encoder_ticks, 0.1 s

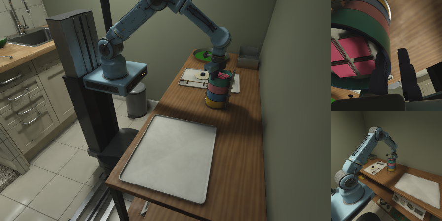R joints 3 45 5 80 -20 64 14, 662 -1 195, 0 1 -100, -49 -87 -1, 14. Torso joints 589. Camera 725 -915 659, -27 74 -61, 94 34 0
2083,2559,2101,2959,1815,2781,2203,14,589

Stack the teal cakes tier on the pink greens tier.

2077,2539,2099,2943,1805,2824,2191,14,589
